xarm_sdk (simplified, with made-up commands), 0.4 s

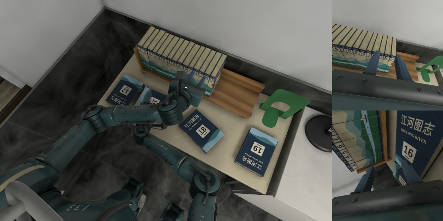R 533 194 871, 82 39 -42, -38 -18 -91, 62. L 625 12 1083, 92 1 -40, 1 -100 -1, 35. Base. Camera 263 -112 1695, 30 24 -92, 50 -87 -7
right.set_servo_cartesian([532.7, 193.7, 870.6, -115.0, 0.0, -64.6])
right.set_gripper_position(478)
left.set_servo_cartesian([624.9, 12.4, 1082.6, -179.1, -66.5, -0.4])
left.set_gripper_position(269)
base.move(0.0, 0.0, 0.0)

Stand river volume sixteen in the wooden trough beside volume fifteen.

right.set_servo_cartesian([553.8, 192.8, 830.0, -115.0, 0.0, -63.1])
left.set_servo_cartesian([625.0, 12.4, 1082.5, -179.1, -66.5, -0.4])
left.set_gripper_position(273)
